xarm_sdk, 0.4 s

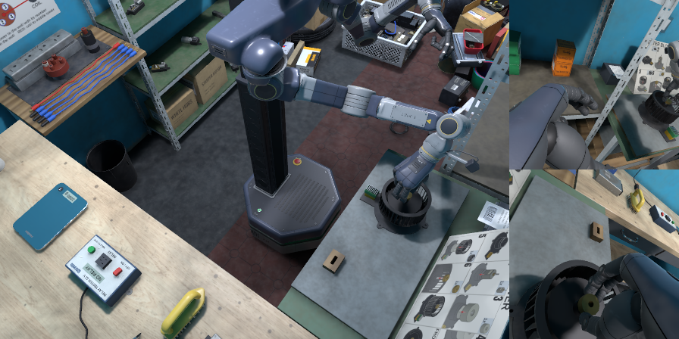R 562 -205 1029, -1 -1 -100, -36 -93 1, 21, tips 15 28 124, 24 65 125, 6 63 125, -10 43 56, -22 41 51. L 403 248 1156, -2 -82 -57, -100 2 1, 80, tips 15 1 125, 24 -94 125, 6 -94 125, -10 -40 66, -21 -39 59. Base. Camera 635 -886 2060, -40 41 -82, 80 59 -10
right.set_servo_cartesian([562.4, -205.0, 1028.7, 179.5, 0.2, -21.3])
right.set_gripper_position(182)
right.move_thumb(15.1, 28.4, 123.9)
right.move_index(24.2, 64.6, 125.4)
right.move_middle(5.6, 63.4, 125.1)
right.move_ring(-10.0, 43.0, 56.0)
right.move_little(-21.8, 41.4, 50.8)
left.set_servo_cartesian([403.2, 248.3, 1156.4, 179.3, -55.0, -90.8])
left.set_gripper_position(709)
left.move_thumb(15.2, 0.9, 124.8)
left.move_index(24.0, -94.1, 125.5)
left.move_middle(6.3, -94.3, 125.0)
left.move_ring(-9.8, -40.4, 65.9)
left.move_little(-20.9, -38.8, 59.4)
base.move(0.0, 0.0, 0.0)

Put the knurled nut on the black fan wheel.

right.set_servo_cartesian([563.6, -205.9, 1025.9, 179.8, 0.0, -7.0])
right.set_gripper_position(240)
right.move_thumb(14.9, 24.3, 124.1)
right.move_index(23.9, 68.1, 126.1)
right.move_middle(5.4, 67.0, 125.8)
right.move_ring(-10.3, 42.4, 56.3)
right.move_little(-21.4, 41.4, 50.8)
left.set_servo_cartesian([403.3, 248.0, 1156.4, 179.3, -55.0, -90.8])
left.move_thumb(15.3, 1.3, 124.3)
left.move_middle(6.3, -94.6, 125.0)
left.move_ring(-9.9, -40.4, 65.8)
left.move_little(-20.6, -38.8, 59.4)
base.move(-0.1, 0.0, 0.0)
